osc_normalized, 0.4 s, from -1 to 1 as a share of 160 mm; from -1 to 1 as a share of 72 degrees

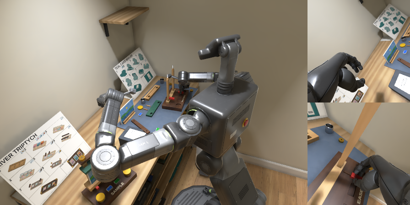R 541 -381 901, 12 5 -99, 43 -90 1, 9, tips 15 35 124, 24 59 125, 7 60 125, -9 40 58, -21 40 52. L 457 291 1176, 26 -5 -97, -94 20 -26, 24, tips 15 -27 124, 24 -66 125, 6 -66 125, -10 -41 66, -22 -40 59. Base. Camera -373 719 1860, 60 -53 -59, -70 -71 -7

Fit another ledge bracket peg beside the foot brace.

[0.036, -0.053, 0.090, 0.046, -0.082, 0.089, 1.00, 0.000, 0.000, 0.000, 0.000, 0.000, 0.000, 0.000, 0.000, 0.000, -0.006, 0.005, -0.002, -0.003, 0.006, -0.005, 0.000, 0.000, 0.000, 0.000, 0.000, 0.000, 0.50, 0.000, 0.000, 0.000, 0.000, 0.000, 0.000, 0.000, 0.000, 0.000, 0.000, 0.000, 0.000, 0.000, 0.000, 0.000, 0.000, 0.000, 0.000]
